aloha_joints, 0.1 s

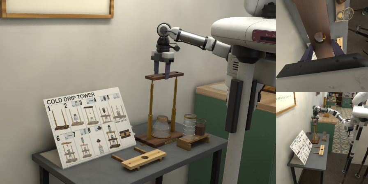R joints 49 107 -75 93 -71 103 126, 747 4 338, 0 0 -100, -98 -21 0, 57. Torso joints 632. Base. Camera -624 1026 679, 81 -53 -24, -53 -84 5
[0.850, 1.874, -1.315, 1.616, -1.246, 1.803, 2.201, 0.52, 0.632, 0.000, 0.000, 0.000]

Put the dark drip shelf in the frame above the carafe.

[0.856, 1.858, -1.331, 1.638, -1.261, 1.783, 2.207, 0.43, 0.632, 0.000, 0.000, 0.000]
